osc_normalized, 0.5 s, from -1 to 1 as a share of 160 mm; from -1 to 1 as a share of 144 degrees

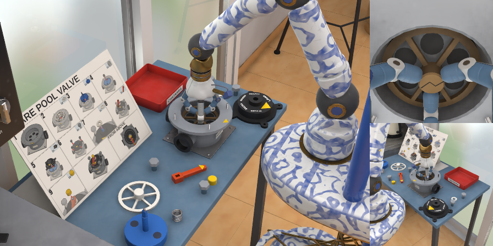R 445 54 74, 0 0 -100, 51 86 0, 23, tips 0 -20 132, 18 10 132, -17 9 132. Base. Camera -188 1262 1195, 38 -66 -64, -87 -49 0

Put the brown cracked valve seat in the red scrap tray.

[0.039, -0.016, 0.314, 0.000, 0.000, 0.000, 0.88, 0.000, 0.007, -0.005, -0.007, -0.001, -0.004, 0.000, 0.000, 0.000, 0.000, 0.000, 0.000]
